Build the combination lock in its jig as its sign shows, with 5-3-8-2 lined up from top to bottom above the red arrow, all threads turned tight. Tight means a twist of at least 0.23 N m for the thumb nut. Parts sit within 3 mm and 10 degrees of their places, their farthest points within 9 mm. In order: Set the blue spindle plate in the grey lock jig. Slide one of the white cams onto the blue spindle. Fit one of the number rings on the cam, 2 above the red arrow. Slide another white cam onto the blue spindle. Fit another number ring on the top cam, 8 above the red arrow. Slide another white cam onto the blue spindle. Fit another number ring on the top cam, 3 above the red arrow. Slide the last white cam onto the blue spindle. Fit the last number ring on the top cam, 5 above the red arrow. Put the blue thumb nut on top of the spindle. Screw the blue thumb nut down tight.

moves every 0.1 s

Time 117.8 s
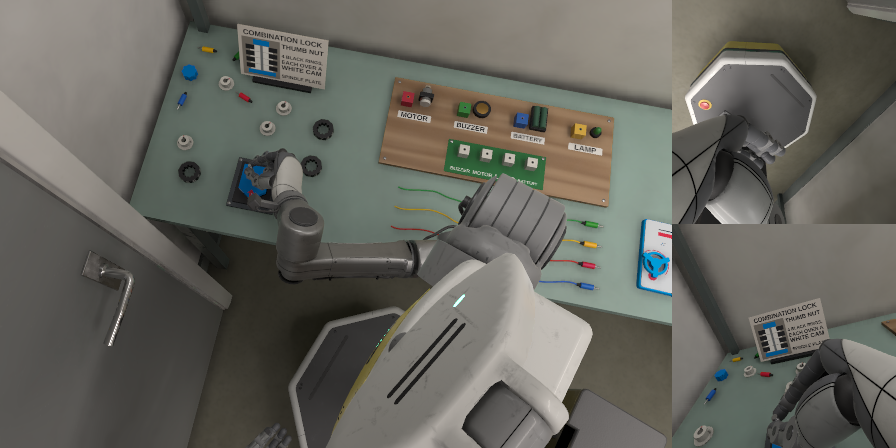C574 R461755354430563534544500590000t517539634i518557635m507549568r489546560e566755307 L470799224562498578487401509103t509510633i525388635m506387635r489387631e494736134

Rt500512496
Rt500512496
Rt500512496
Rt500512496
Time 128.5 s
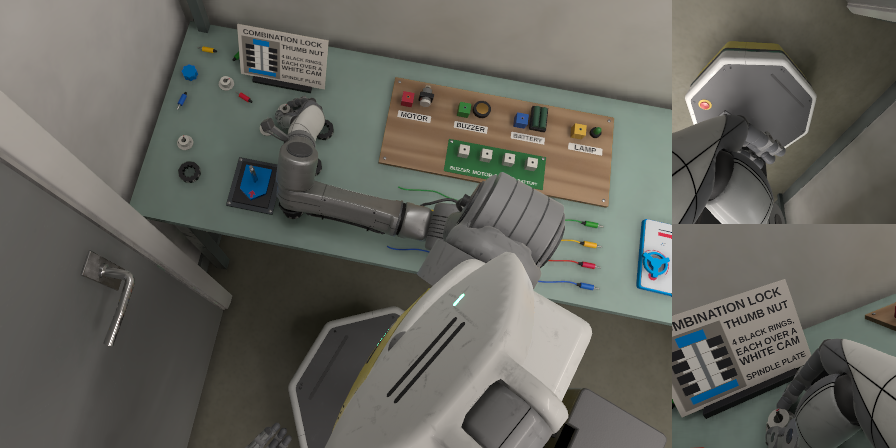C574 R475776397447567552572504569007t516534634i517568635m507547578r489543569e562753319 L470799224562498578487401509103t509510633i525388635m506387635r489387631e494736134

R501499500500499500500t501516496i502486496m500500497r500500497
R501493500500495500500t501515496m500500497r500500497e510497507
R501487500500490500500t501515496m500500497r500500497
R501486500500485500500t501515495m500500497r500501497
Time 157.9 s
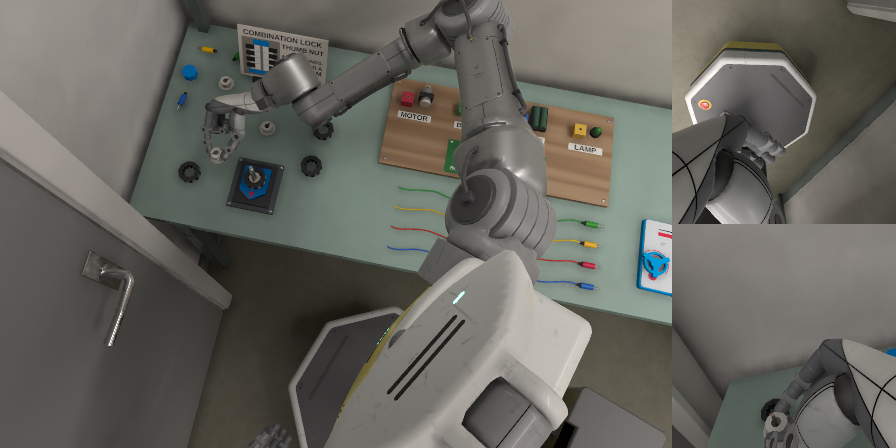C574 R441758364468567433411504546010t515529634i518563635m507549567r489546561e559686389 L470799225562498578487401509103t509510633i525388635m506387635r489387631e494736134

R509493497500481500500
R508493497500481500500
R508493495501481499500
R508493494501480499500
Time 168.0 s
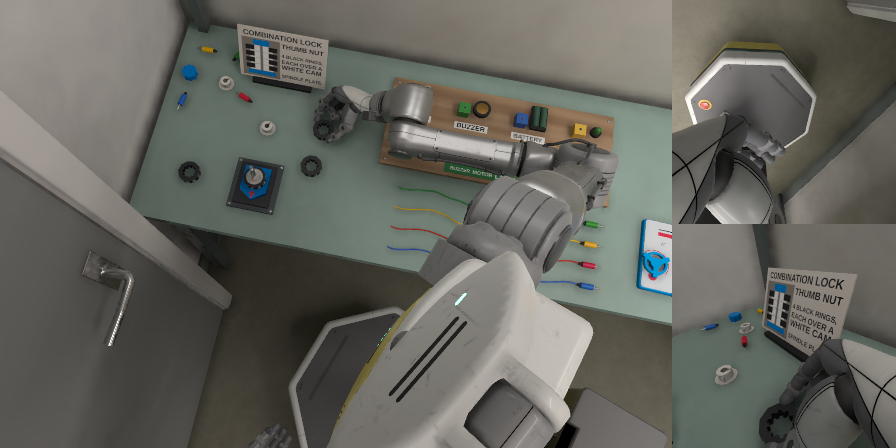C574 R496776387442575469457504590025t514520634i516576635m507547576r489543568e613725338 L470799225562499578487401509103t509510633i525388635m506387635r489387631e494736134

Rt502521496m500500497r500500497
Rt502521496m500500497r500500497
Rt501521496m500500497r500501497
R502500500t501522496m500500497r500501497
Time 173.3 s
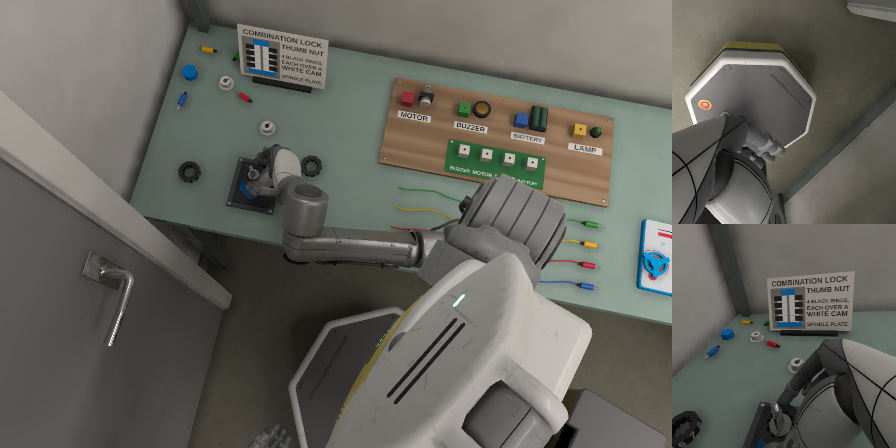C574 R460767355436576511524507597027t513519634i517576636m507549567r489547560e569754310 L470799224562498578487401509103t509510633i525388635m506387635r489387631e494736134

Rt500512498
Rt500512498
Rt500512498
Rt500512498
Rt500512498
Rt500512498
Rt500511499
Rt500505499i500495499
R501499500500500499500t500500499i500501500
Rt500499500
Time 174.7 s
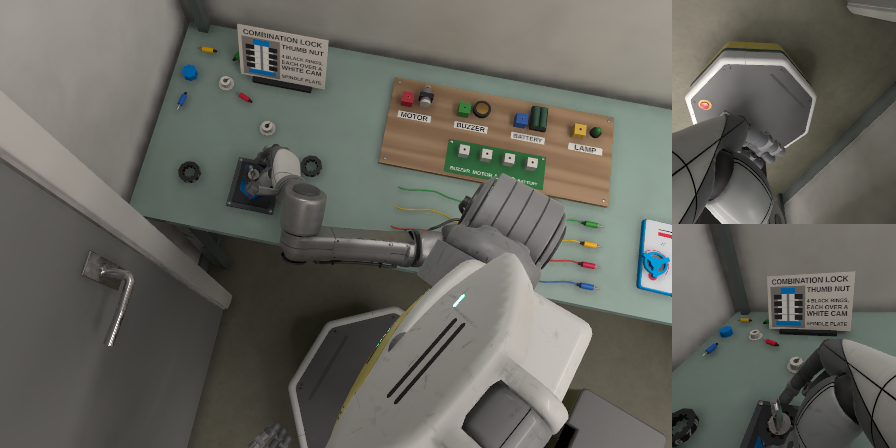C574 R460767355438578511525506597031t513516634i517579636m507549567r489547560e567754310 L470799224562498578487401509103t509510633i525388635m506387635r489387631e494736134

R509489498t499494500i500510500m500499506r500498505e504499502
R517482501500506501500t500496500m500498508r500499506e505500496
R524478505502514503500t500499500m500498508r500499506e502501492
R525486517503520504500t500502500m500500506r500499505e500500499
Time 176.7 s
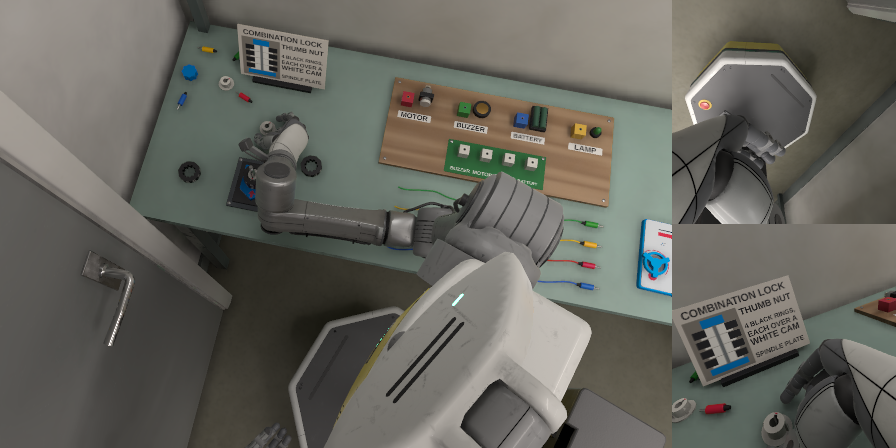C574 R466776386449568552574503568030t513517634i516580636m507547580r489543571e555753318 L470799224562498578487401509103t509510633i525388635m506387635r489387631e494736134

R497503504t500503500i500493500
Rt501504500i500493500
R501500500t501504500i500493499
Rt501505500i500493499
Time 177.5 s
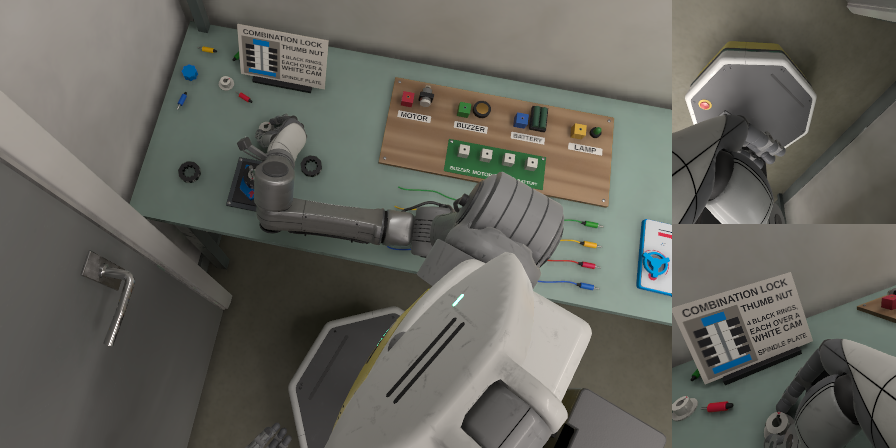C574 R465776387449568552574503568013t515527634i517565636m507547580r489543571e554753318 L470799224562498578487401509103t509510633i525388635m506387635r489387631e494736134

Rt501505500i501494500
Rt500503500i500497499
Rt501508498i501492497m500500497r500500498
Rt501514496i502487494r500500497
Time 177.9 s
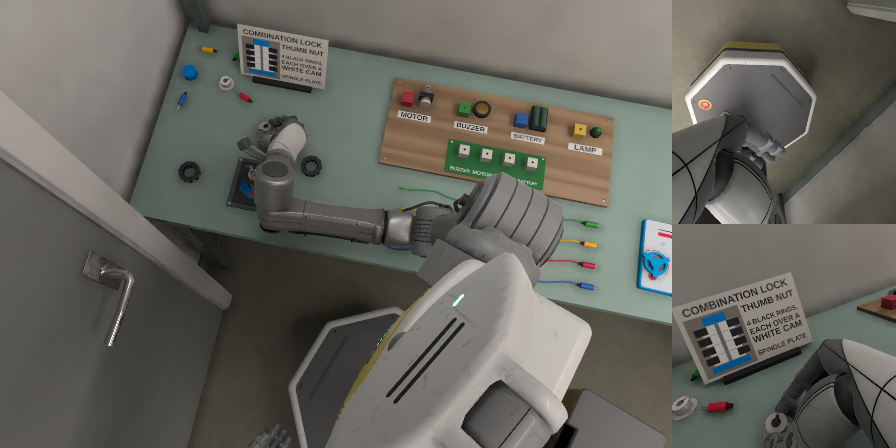C574 R466776387449568552574503568011t515528634i517563636m507547579r489543570e554753318 L470799224562498578487401509103t509510633i525388635m506387635r489387631e494736134

Rt501515496i502487495m500500496r500500497
Rt501516496i502486495m500500497r500500497
Rt501516496m500500497r500500497
Rt501516496m500500497r500500497
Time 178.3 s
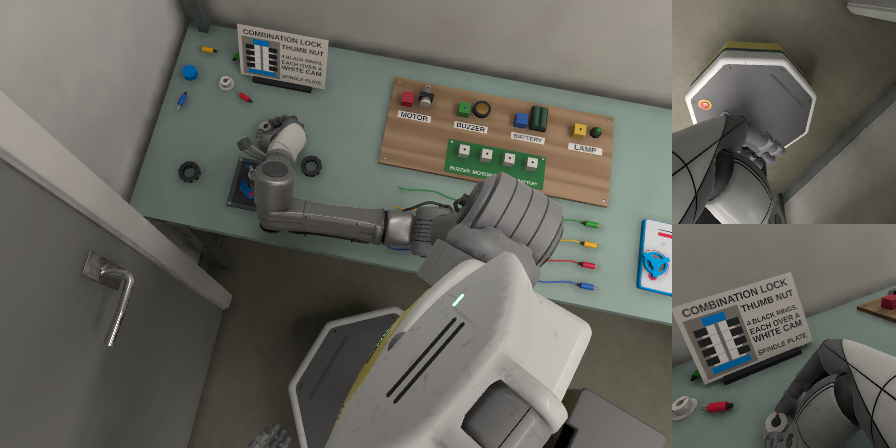C574 R465776387449568552574503568010t515529634i517563635m507547575r489543566e554753318 L470799224562498578487401509103t509510633i525388635m506387635r489387631e494736134

Rt501516496m500500497r500501497
R501495500500496501500t501515496m500500497r500501497
R502489500500491501500t501515496m500500497r500501497
R503487501500486500500t501515496m500500497e524495514
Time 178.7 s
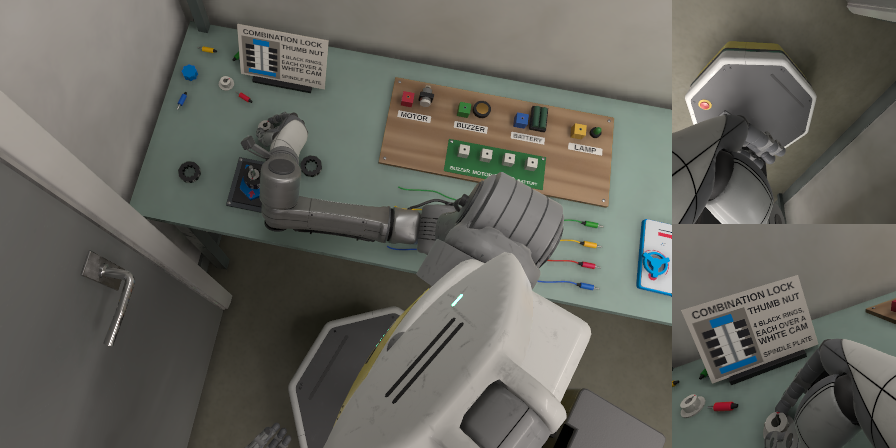C574 R465773386444568548567504574010t515529634i517563635m507547571r489545562e557753319 L470799224562498578487401509103t509510633i525388635m506387635r489387631e494736134

R503489501500483500500t501515496m500500497r500501498e529493518
R502492501500481500500t501515496m500501497
R501492500500481500500t501515496r500502499
R501492499499480500500t501515496
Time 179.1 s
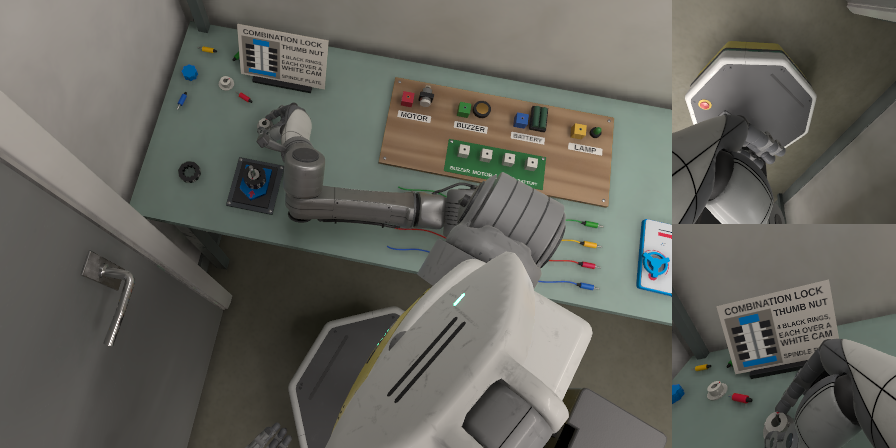C574 R465770386434568531545503589010t515529634i517563635m507548568r489546560e569750327 L470799224562498578487401509103t509510633i525388635m506387635r489387631e494736134

R501492498499480501500t501515496e531486522
R502493498500481501500t501515496e530483523
R501493498500481500500t501515496e527482523
R500494497500480500500t501515496e525480524
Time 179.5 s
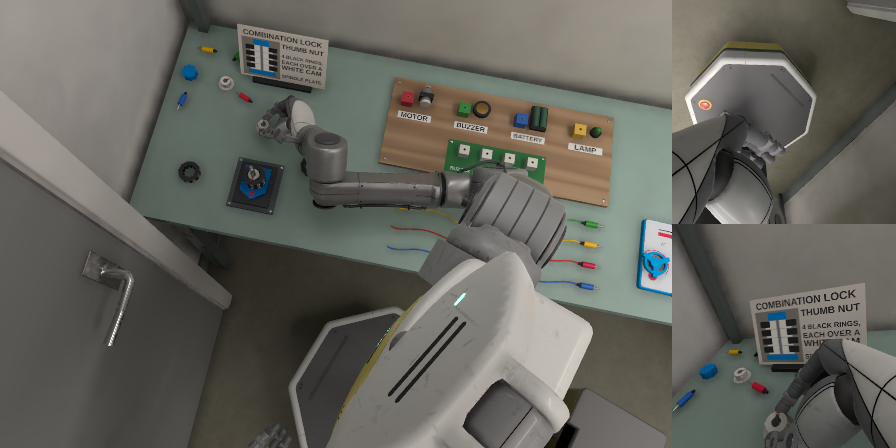C574 R465767384428569511518504598010t515529634i517563635m507548568r489547560e581743336 L470799224562498578487401509103t509510633i525388635m506387635r489387631e494736134

R500494496500480501500t501515496e524479525
R500494495500481501500t501515496e522477526
R500494495500481500500t501515496e518475527
R499494496500480500500t501515496e516472528
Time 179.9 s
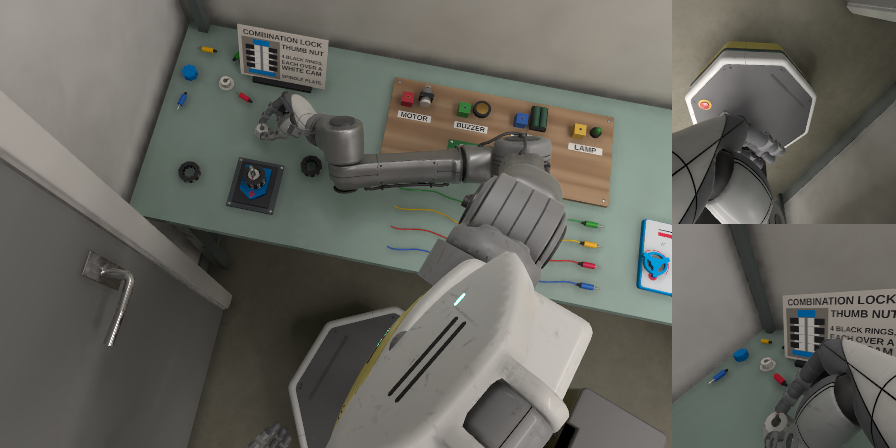C574 R464765381428568490489503599010t515529634i517563635m507548568r489547560e590734347 L470799225562498578487401509103t509510633i525388635m506387635r489387631e494736134

R499494496500480500500t501515496e513470529
R499494496499481500500t501515496e510469530
R499494496499481500500t501515496e507467530
R498494495500480500500t501515496i503485495e503465531
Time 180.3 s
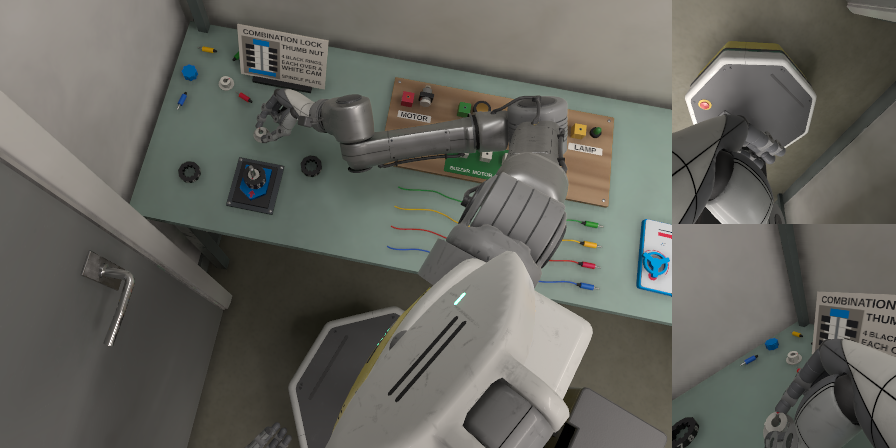C574 R464763379434568470462504592010t515529634i517563635m507548568r489547560e594721359 L470799225562498578487401509103t509510633i525388635m506387635r489387631e494736134

R498494495500480500500t501515496e499463532
R498494495500481500500t500515496e495462532
R498494496500481500500t501515496
R497494496500480500500t500515496
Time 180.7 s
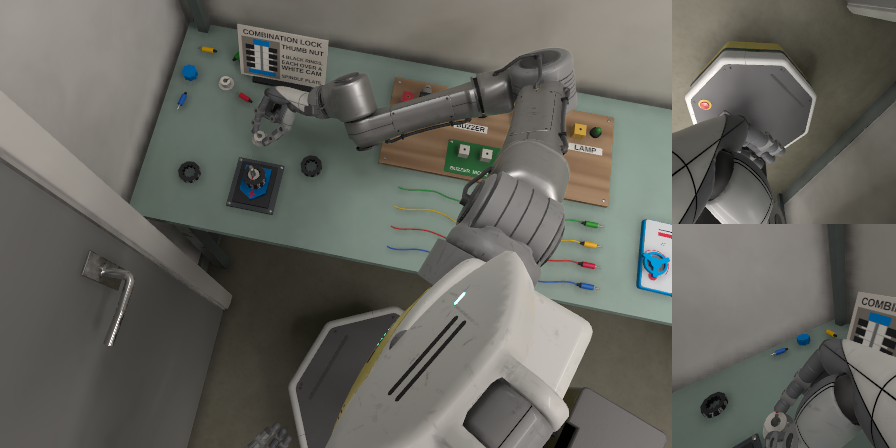C574 R463762375445568452437504578010t515529634i518563636m507548568r489547560e592706372 L470799225562499578487401509103t509510633i525388635m506387635r489387631e494736134

R497493495500480500500t500515496
R497493495500481500500t501515496
R497494495500481500500t501515496
R497494496500481500500t501515497
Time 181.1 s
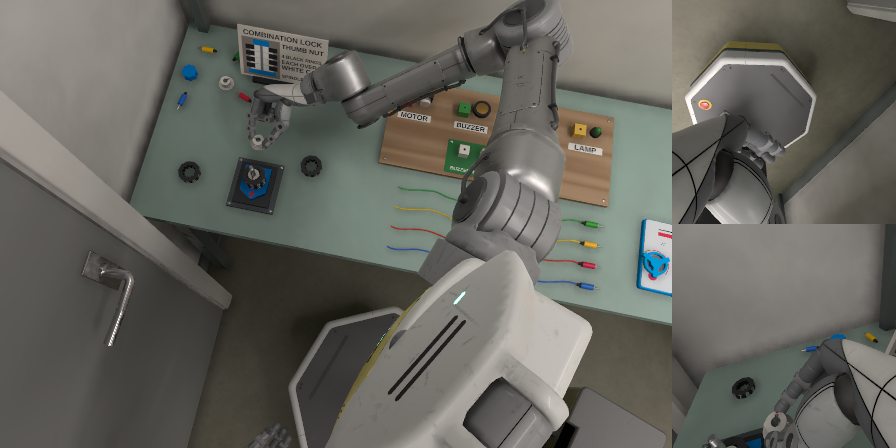C574 R462760372460568438418503557010t515529634i518563636m507548568r489547560e583688383 L470799225562499578487401509103t509510633i525388635m506387635r489387631e494736134

R497493495500480500500t501515497
R497493495500480499500t501515496
R497493495500481499500t501515496
R496494495501481499500t501515496
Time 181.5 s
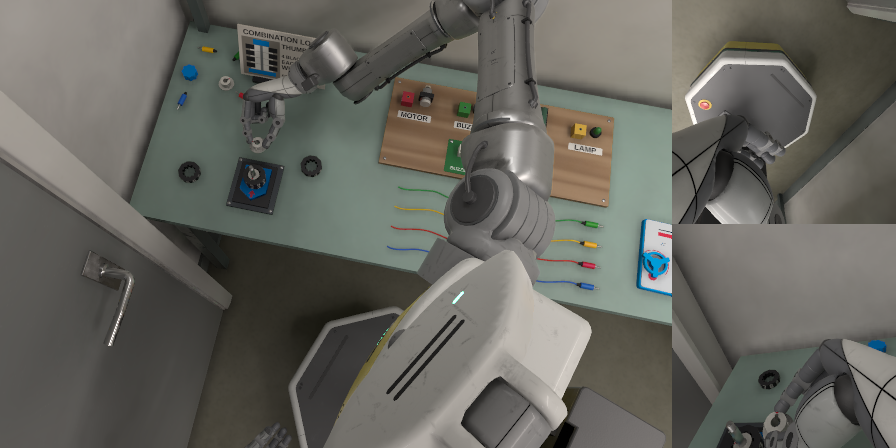C574 R462757370479568430405503532010t515529634i518563636m507548568r489547560e567672391 L470799225562499578487401509103t509510633i525388635m506387635r489387631e494736134

R496494494501480500500t501515496i501485495e464487506
R496494493500480500500t501515496e466493504
R497494493500480499500t502515496
R496494492501480499500t501515496
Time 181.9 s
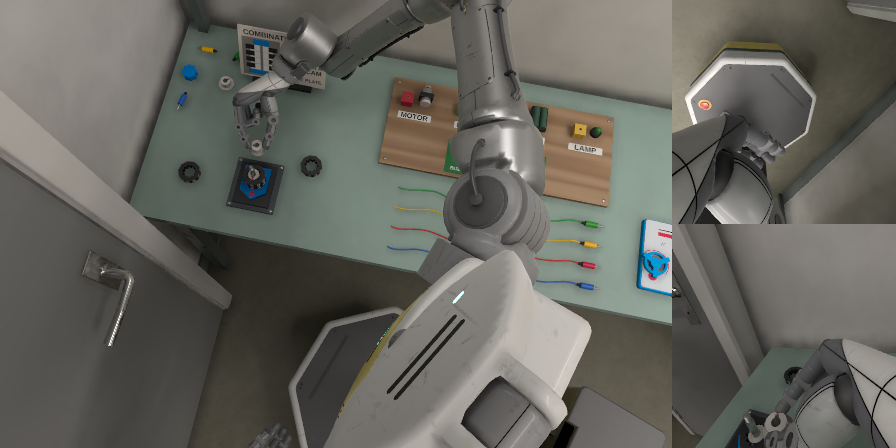C574 R461755367500568427400503504010t515529634i517563636m507548568r489547560e554668393 L470799225562499578487401509103t509510633i525388635m506387635r489387631e494736134

R495494492501480500500t501515496
R495494492500480500500t501515496
R496494492500480499500t501515496
R496494491500481499500t501515496
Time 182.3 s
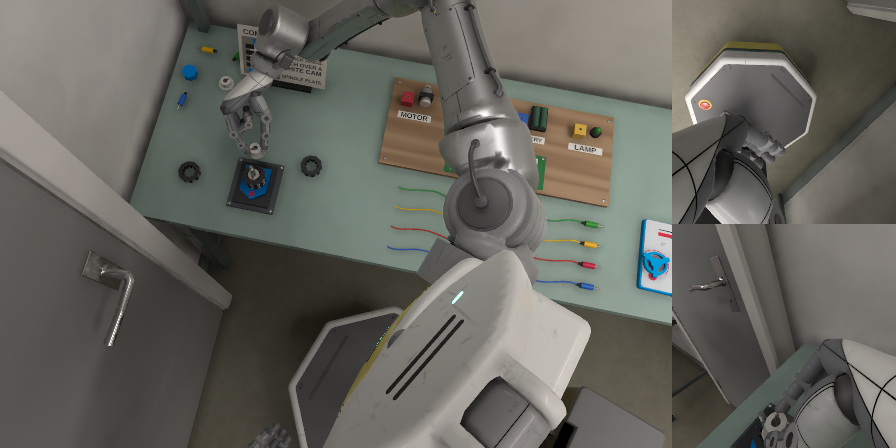C574 R460753364521568430403504475010t515529634i517563636m507548568r489547560e541667392 L470799225562499578487401509103t509510633i525388635m506387635r489387631e494736134

R496494491500481500500t501515496
R496494491500480500500t501515496
R496494491500480500500t501515496
R496494491500481500500t501515496
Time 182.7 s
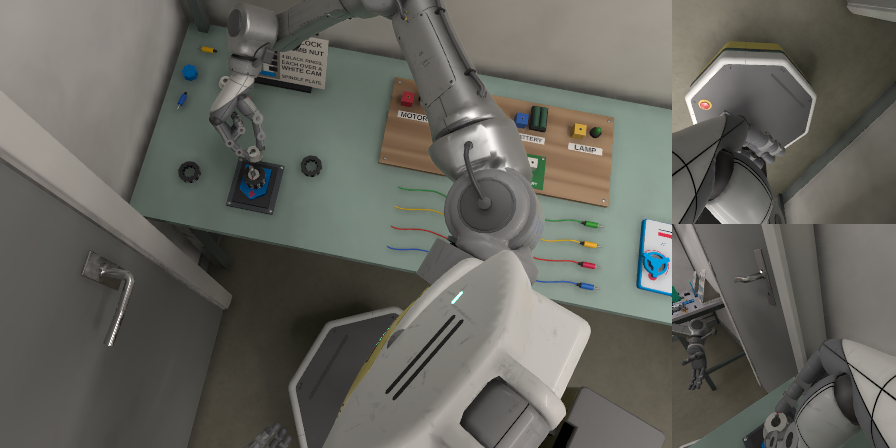C574 R460751361540568439414503448010t515529634i517563636m507548568r489547560e528667390 L470799225562499578487401509103t509510633i525388635m506387635r489387631e494736134

R497495491501481500500t501515496
R497495491501481500500t501515496
R497497491500481500500t501515496
R497498491500481500500t501515496
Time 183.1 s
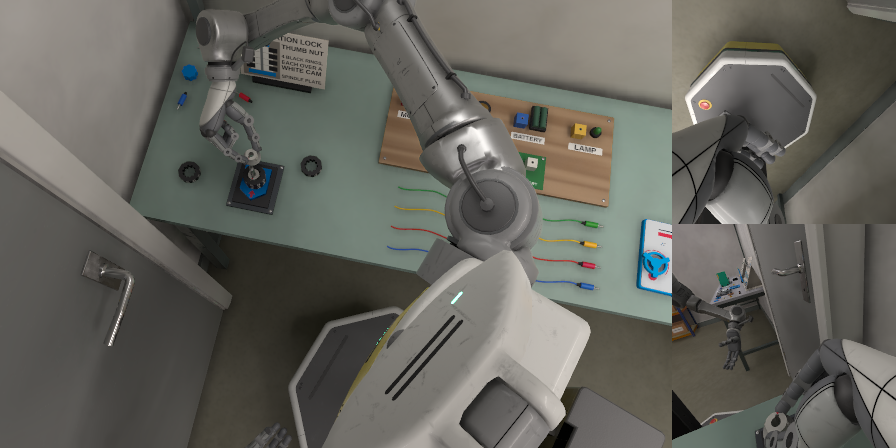C574 R459750358555569452432503427010t515529634i517563636m507548568r489547560e516668386 L470799225562499578487401509103t509510633i525388635m506387635r489387631e494736134

R498499491500480500500t501515496
R498501491500480499500t501515496
R498502491500481499500t501515496
R498503491500482500500t501515496
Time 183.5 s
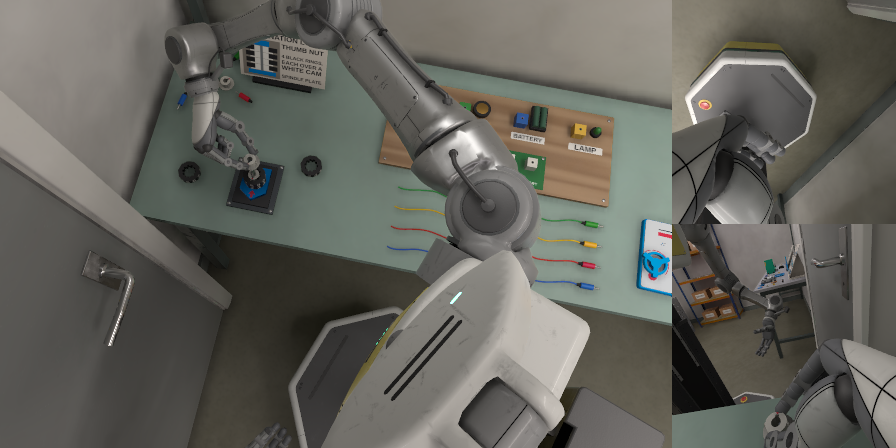C574 R458751355566568470455503411010t515529634i517563636m507548568r489547560e504671379 L470799225562498578487401509103t509510633i525388635m506387635r489387631e494736134

R499504492501483500500t501515496
R500503494501487500500t501515496
Rt501515496
Rt501515496
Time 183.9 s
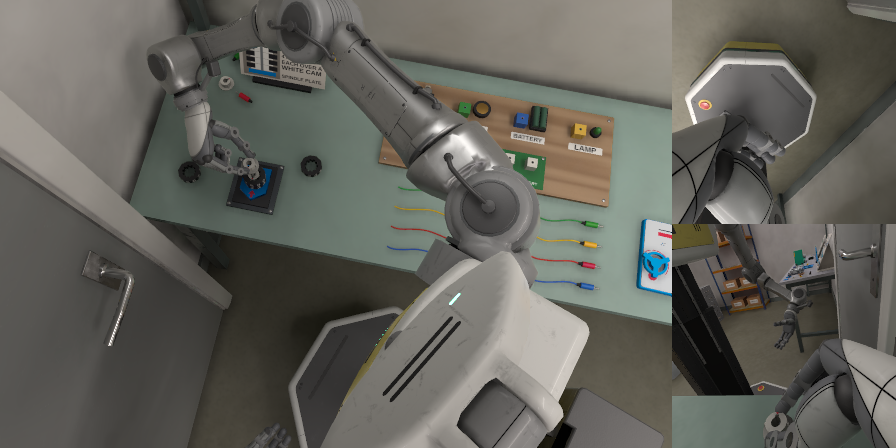C574 R458752354570569480469504405010t515529634i517563636m507548568r489547560e497673375 L470799224562498578487401509103t509510633i525388635m506387635r489387631e494736134

Rt501515496
Rt501515496
R501502500499501500500t501515496
R501507501498501500500t501515496
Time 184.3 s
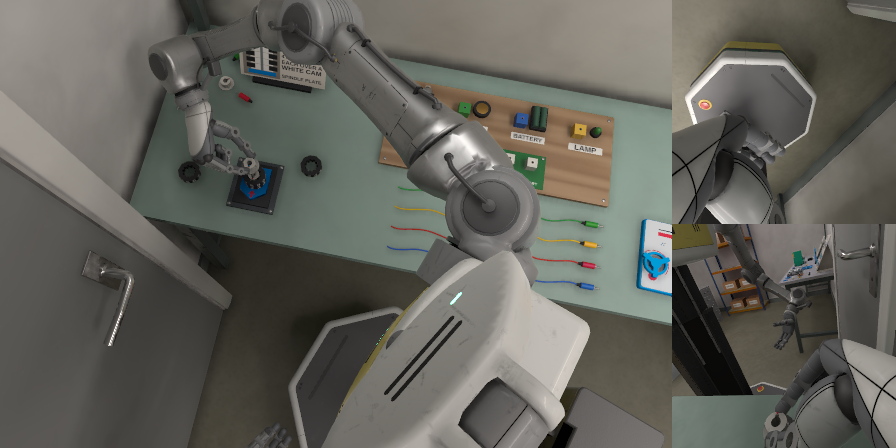C574 R458753354570568479469503405010t515529634i517563636m507548568r489547560e497673375 L470799224562498578487401509103t509510633i525388635m506387635r489387631e494736134

R502510501498501500500t501515496
R502510500t501515496
R501509499t501515496
R501509499t500515496
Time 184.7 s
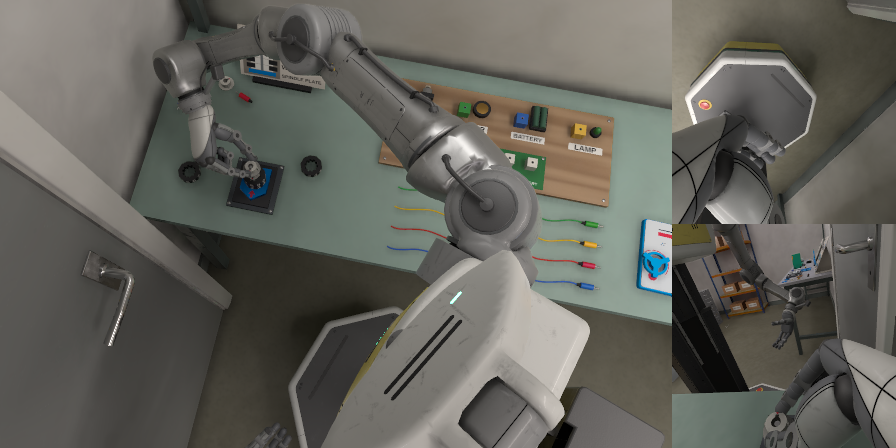C574 R458757354570568478468502405010t515529634i517563636m507548568r489547560e497678373 L470799225562498578487401509103t509510633i525388635m506387635r489387631e494736134

R501512500t500515496
R501515499t500515496
R501514499t500515496
R502511500t500515496
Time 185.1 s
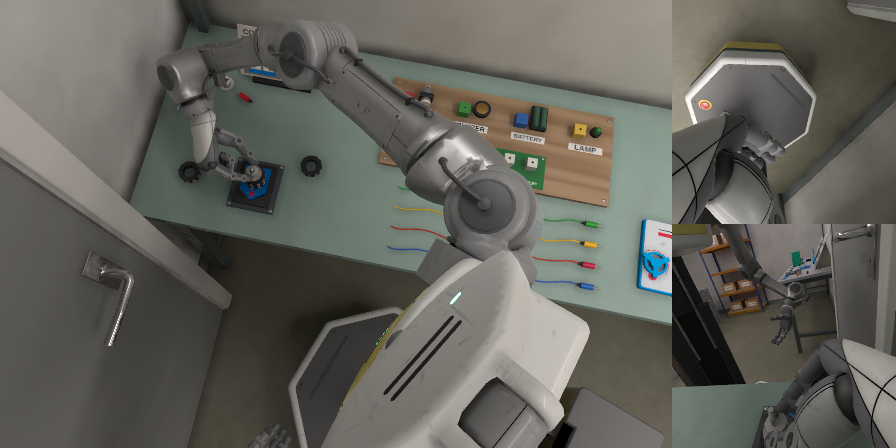C574 R458763354570568478468502405010t515529634i517563636m507548568r489547560e496684370 L470799224562498578487401509103t509510633i525388635m506387635r489387631e494736134

R502506500t500515496
Rt500515496
Rt500515496
Rt500515496
Rt500514496
R501499499500500501500t500507499i501493498
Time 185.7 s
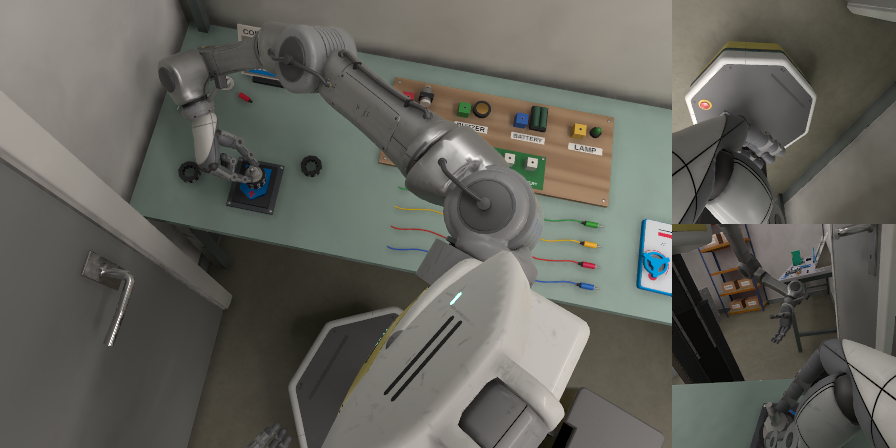C574 R458764354570568478468502405010t515529634i517563636m507548568r489547560e495685370 L470799224562498578487401509103t509510633i525388635m506387635r489387631e494736134

Rt500499500i500501500
R501499500500500501500
R501499500501500502500
Rt500499500i500501500
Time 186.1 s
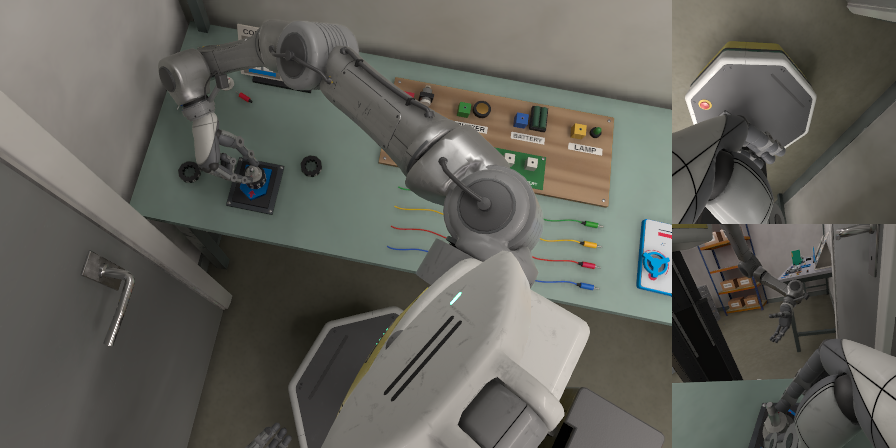C574 R458764354568570478468502405013t515528634i517565636m507548568r489547560e496684371 L470799224562498578487401509103t509510633i525388635m506387635r489387631e494736134

hold
R499495500500500501500t499495500i499505500m500500501r500499501
R494489502500501501500t499493499i499512499m500498504r500498505
R490484504500505501500t498491499i499513499m500499508r500497507
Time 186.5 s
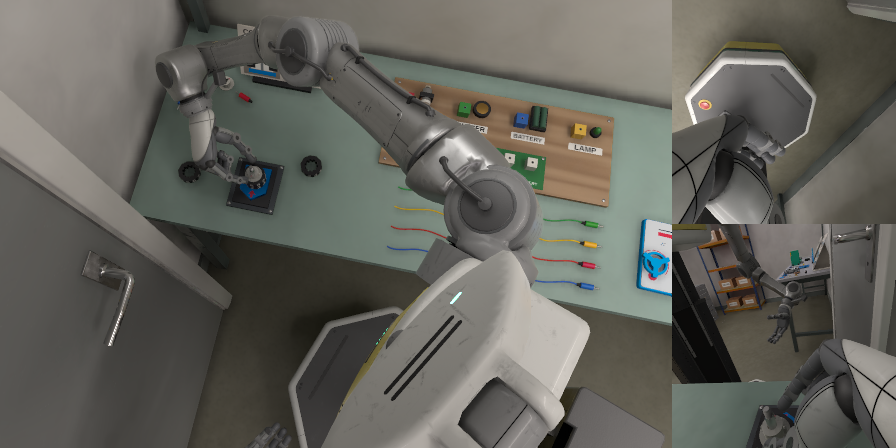C574 R456761355567570477467502406022t514522634i516574636m507547571r489545563e496683371 L470799224562498578487401509103t509510633i525388635m506387635r489387631e494736134

R489480505500512500500t499491500i500513500m500499505r500498507
R492479505500517500500t498490500i500511500m500500507r500499506e512485514
R495479505500519500500t498490500i500510500e517481517
R497482505500519500500t498491500i500509500m500500504
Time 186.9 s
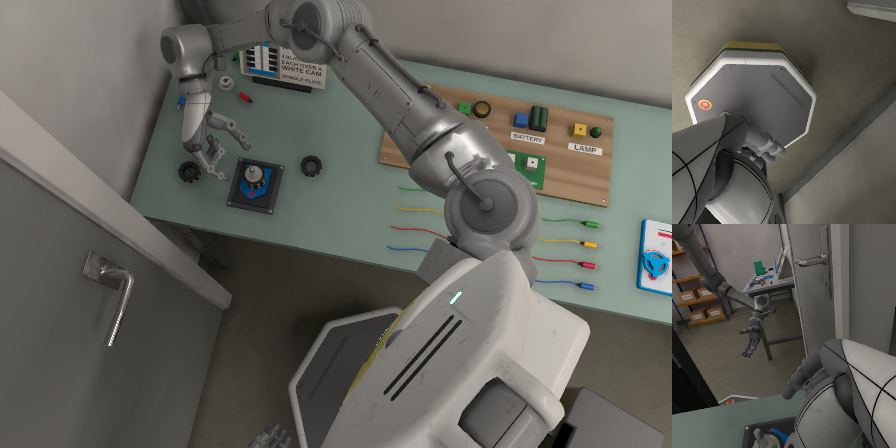C574 R451753357560570462445502417042t512510634i516588635m507547579r489543571e501676376 L470799224562498578487401509103t509510633i525388635m506387635r489387631e494736134

R500485505500519500500t499495500r500500501
R504489505500519500500t500499500
R509492505499520500500t500502500
R513496505499520500500
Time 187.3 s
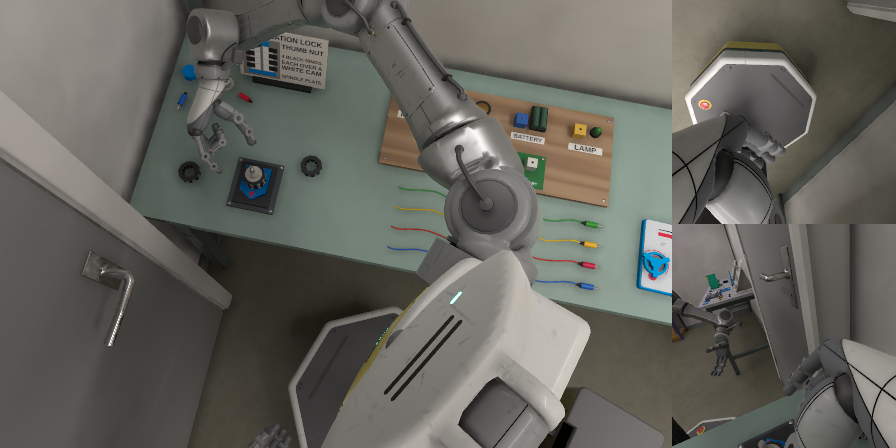C574 R453749358547570446424502435046t512507634i516592636m507547580r489543571e514670384 L470799224562498578487401509103t509510633i525388635m506387635r489387631e494736134

R517500506500519500500t500502500
R519502506500519500500
R522505505499519500500
R523505505499519500500
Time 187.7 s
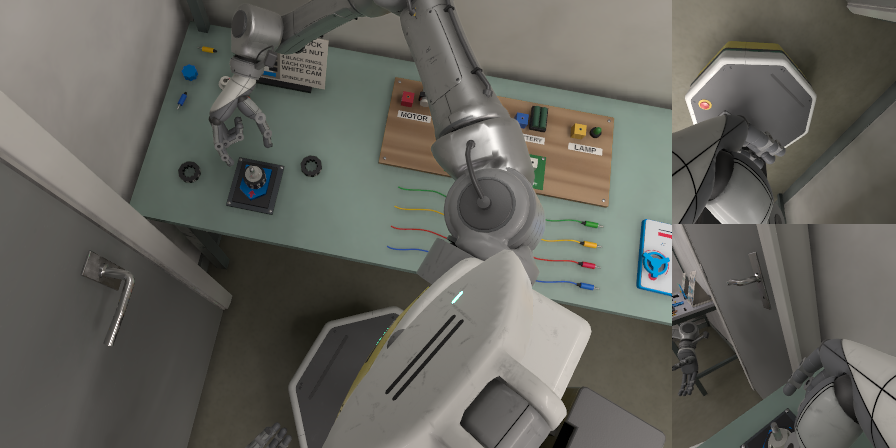C574 R460751360531569435409503459045t512509634i516592636m507547580r489543571e532666390 L470799225562498578487401509103t509510633i525388635m506387635r489387631e494736134

R524506505500519500500
R523506505500520500500
R523506504500520500500
R523506504500519500500
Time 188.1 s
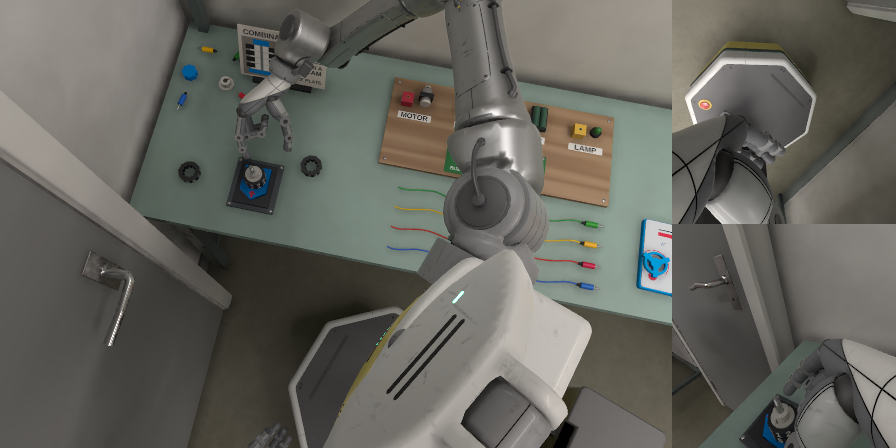C574 R469754363511569429401503487045t512509634i516592636m507547580r489543571e551665393 L470799225562499578487401509103t509510633i525388635m506387635r489387631e494736134

R523506504500518500500
R523506504499519500500
R523506504499519500500
R523507503500519500500
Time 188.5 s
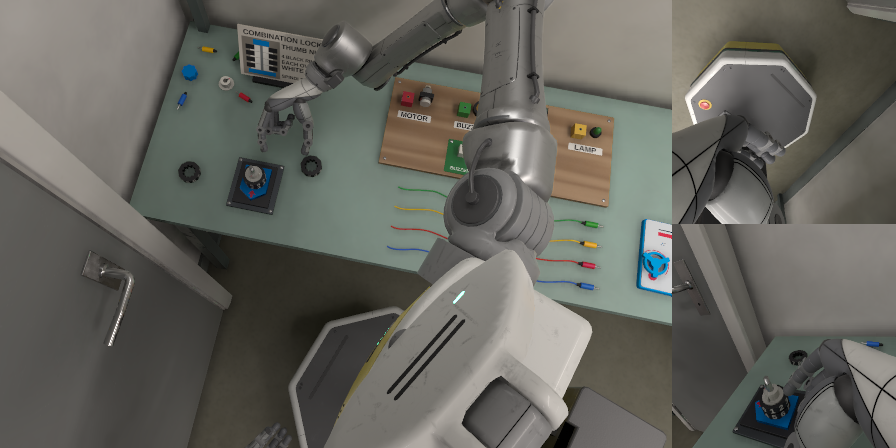C574 R478756365492569428401503515045t512509634i516592636m507547580r489543571e569665391 L470799225562499578487401509103t509510633i525388635m506387635r489387631e494736134

R523506503500519501500
R523506503500519501500
R523506503500519500500
R521506502500518500500
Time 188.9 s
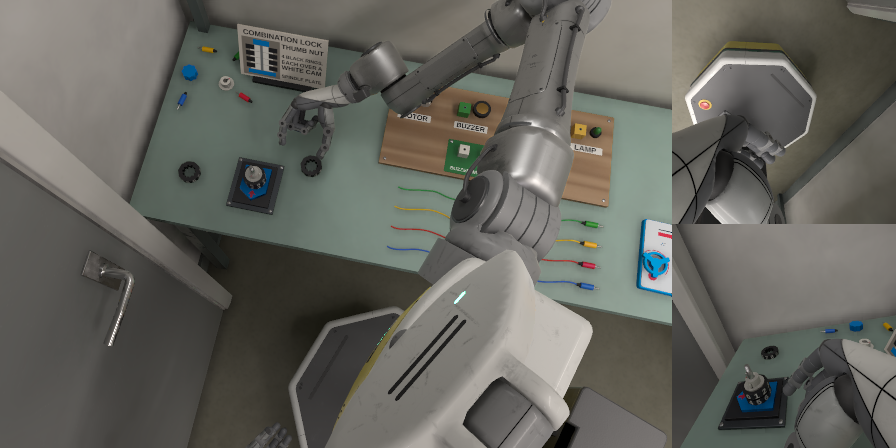C574 R486759367472569433409504542045t512509634i516592636m507547580r489543571e587668386 L470799225562499578487401509103t509510633i525388635m506387635r489387631e494736134

R519506501500517500500
R518506500500516500500
R519506501500517501500
R519506502500519501500
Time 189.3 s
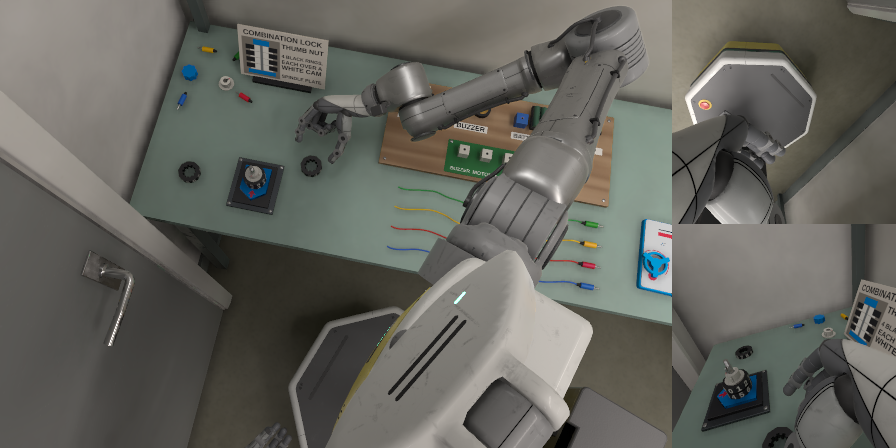C574 R494762368457568441422504562045t512509634i516592636m507547580r489543571e608682373 L470799225562499578487401509103t509510633i525388635m506387635r489387631e494736134

R518507502500520501500
R514508501500520501500
R509510499500520501500
R504511497500520500500
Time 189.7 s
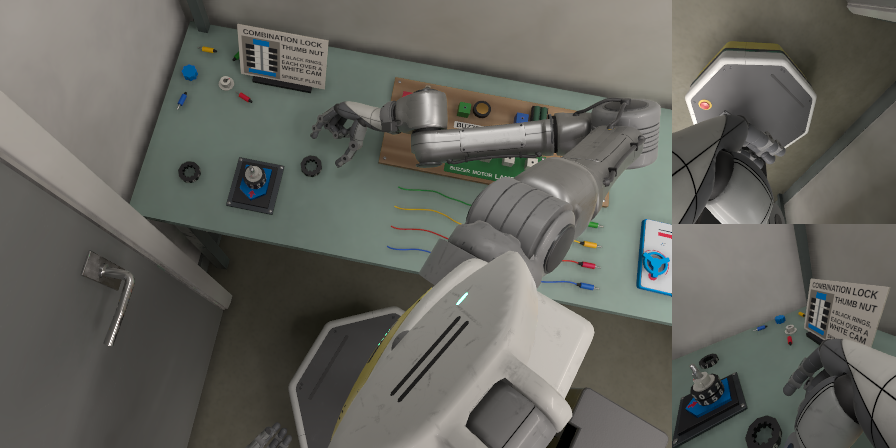C574 R499766369442568456443504582045t512509634i516592636m507547580r489543571e623705348 L471799225562499578487401509103t509510633i525388635m506387635r489387631e494736134

R499511495500519500500e498560433
R495510494500516501500
R495506496500510501500
R496502498
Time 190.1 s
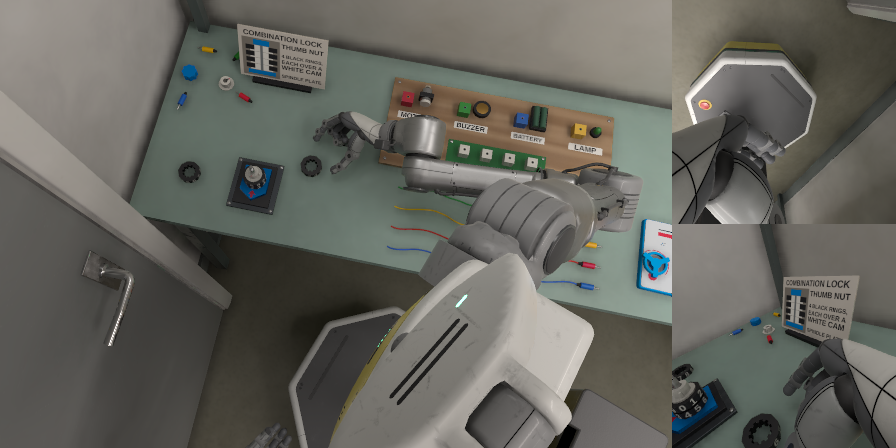C574 R498769368434568467459504591045t512509634i516592636m507547580r489543571e621724326 L470799224562498578487401509103t509510633i525388635m506387635r489387631e494736134

hold
R499500500
hold
hold
R499499499
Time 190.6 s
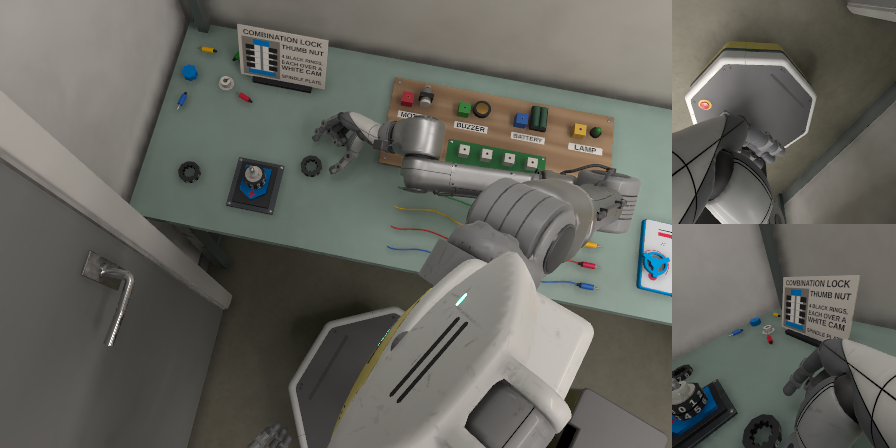C574 R497769368434568467459504591045t512509634i516592636m507547580r489543571e621725326 L470799224562499578487401509103t509510633i525388635m506387635r489387631e494736134

hold
R499500499
hold
hold
R499500499t500499500
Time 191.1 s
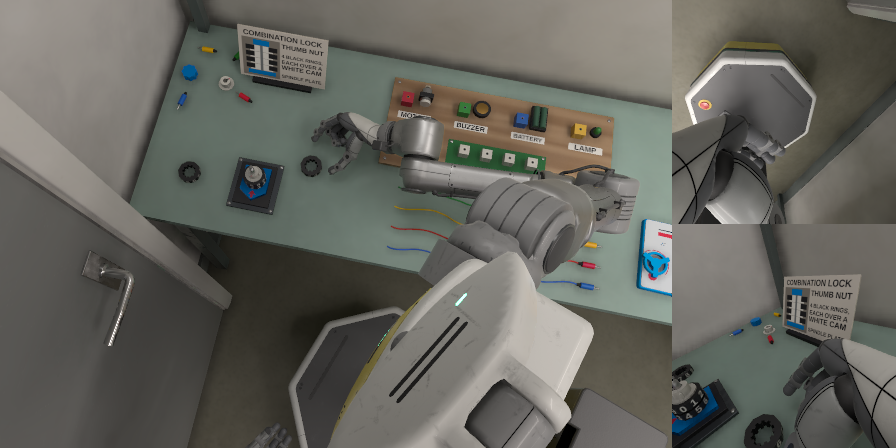C574 R497769368434568467459504591045t512509634i516592636m507547580r489543571e621725326 L470799225562499578487401509103t509510633i525388635m506387635r489387631e494736134

R495504497t500502500i500497500
R491509495t500503500i500496500
R488513494i500496500
R487514493t500503500i500496500
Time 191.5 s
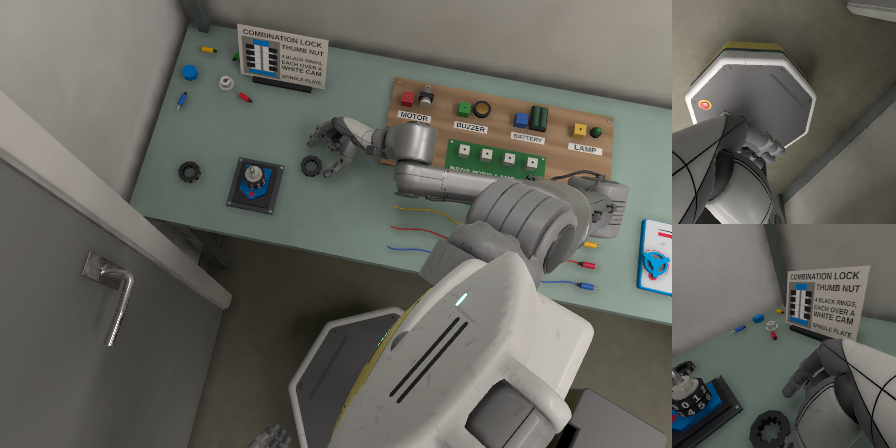C574 R493773366434568467459504591041t512511634i516589636m507547580r489543571e617729324 L470799225562499578487401509103t509510633i525388635m506387635r489387631e494736134

R489510495t500503500i500495500
R493506496i500495500
R497503498t500502500i500495500
R500501499t500502500i500494500
